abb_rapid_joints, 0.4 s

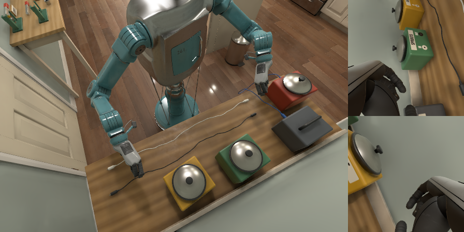R joints -14 49 38 117 41 -51 -7, 452 -555 180, 43 -36 -83, 90 9 43, 16, tips 18 25 107, 17 69 107, 6 43 74. L joints 49 34 -40 117 37 -70 -24, 549 128 179, 61 17 -78, -37 93 -9, 16, tips 17 -25 107, 17 -69 108, 6 -43 74. Torso joints 338. Base. Camera 629 -466 826, -37 25 -89, 64 76 -5
T_ROB_R: MoveAbsJ [-13.9,49.0,37.8,117.3,41.5,-51.2,-6.8], vmax, fine, tool0;
T_ROB_R: g_MoveTo 15.7;
T_ROB_R: Set_thumb [17.5,25.3,106.6];
T_ROB_R: Set_index [17.1,68.6,107.5];
T_ROB_R: Set_middle [6.4,43.4,74.4];
T_ROB_L: MoveAbsJ [49.0,33.9,-40.2,117.2,37.1,-69.7,-24.4], vmax, fine, tool0;
T_ROB_L: g_MoveTo 15.9;
T_ROB_L: Set_thumb [17.1,-25.3,106.5];
T_ROB_L: Set_index [17.3,-68.9,108.1];
T_ROB_L: Set_middle [6.2,-43.4,73.9];
Set_torso [338.2];
Set_base [0.0,0.0,0.0];

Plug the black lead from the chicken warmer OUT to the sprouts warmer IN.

T_ROB_R: MoveAbsJ [-15.7,54.9,41.0,104.8,47.8,-53.8,-11.6], vmax, fine, tool0;
T_ROB_R: g_MoveTo 16.2;
T_ROB_R: Set_thumb [17.4,24.6,107.1];
T_ROB_R: Set_index [17.4,68.9,107.6];
T_ROB_R: Set_middle [6.4,43.5,73.8];
T_ROB_L: MoveAbsJ [49.3,24.3,-42.6,112.3,21.1,-79.8,-8.6], vmax, fine, tool0;
T_ROB_L: g_MoveTo 16.3;
T_ROB_L: Set_thumb [17.2,-25.0,106.9];
T_ROB_L: Set_index [17.3,-68.9,108.2];
T_ROB_L: Set_middle [6.3,-43.7,73.3];
Set_base [0.0,0.1,0.0];
